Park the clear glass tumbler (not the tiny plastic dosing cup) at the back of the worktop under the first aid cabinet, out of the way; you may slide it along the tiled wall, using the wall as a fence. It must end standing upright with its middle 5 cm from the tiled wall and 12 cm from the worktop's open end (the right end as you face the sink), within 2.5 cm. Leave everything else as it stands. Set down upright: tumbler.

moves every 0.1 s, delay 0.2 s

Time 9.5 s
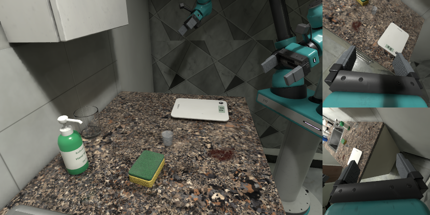C528 R533534542437555446463540584094 L591555403419557486478492597094

hold
L494499497499499500500
L486498493499496500500
L475498488498493500500
L464497483497491499500
L458498480497489498500
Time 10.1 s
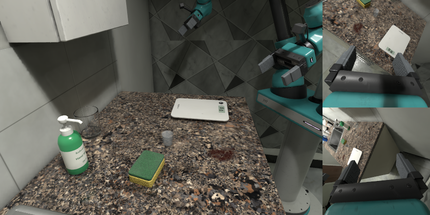C528 R533534542437555446463540584094 L586554401420557482474493596094

L456500479497488498500
L454502480498488498500
L455503480498488498500
L455504480498488497500
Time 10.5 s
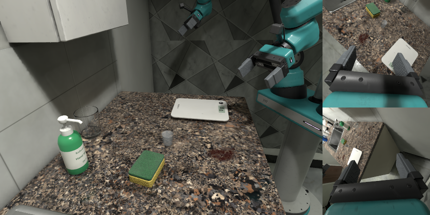C528 R533534542437555446463540584094 L567554393426558466458499591094

L455506480499488497500
L455508480500489497500
L455510480500489496500
L457511481500489496500
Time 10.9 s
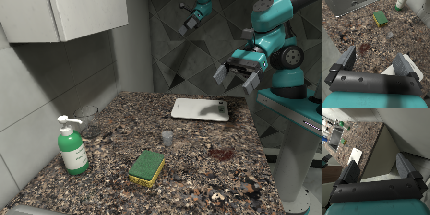C528 R533534542437555446463540584094 L547556384436560453442502582094

L456513480501489497500
L456514480502489497500
L458516480503490497500
L460518480504490498500
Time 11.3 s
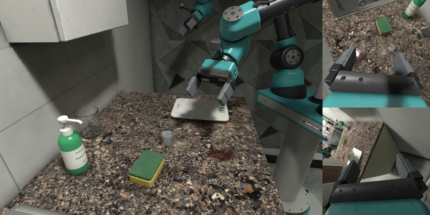C528 R533534542437555446463540584094 L528561376449565444430505571094

L460520480504490499500
L461523479504491499500
L465524479505492500500
L470523481505493501500
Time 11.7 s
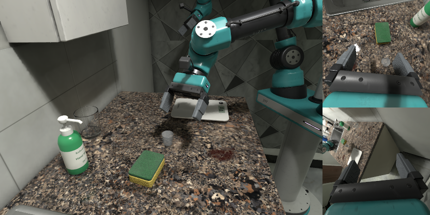C528 R533534542437555446463540584094 L510570368460570441420505559094

L477519484504494501500
L486511490502496501500
L494505495
hold
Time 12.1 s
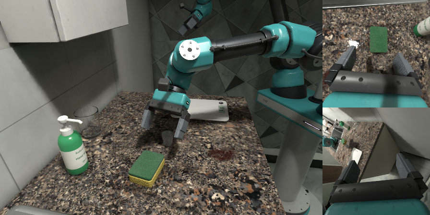C528 R533534542437555446463540584094 L498579360466575443414501551094

L500500500
hold
L498506500
L495515499
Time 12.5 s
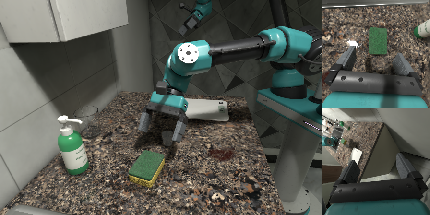C528 R533534542437555446463540584094 L497579360466574442414500551094

L492524496500501500500
L491527493
L491526491500501500500
L492522491
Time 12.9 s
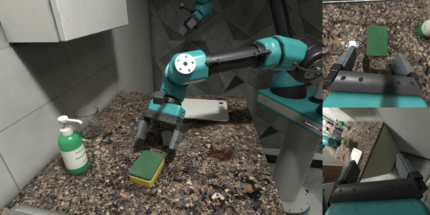C528 R533534542437555446463540584094 L495587359466574443414500551094

L494516492
L496512495
L498506497
hold
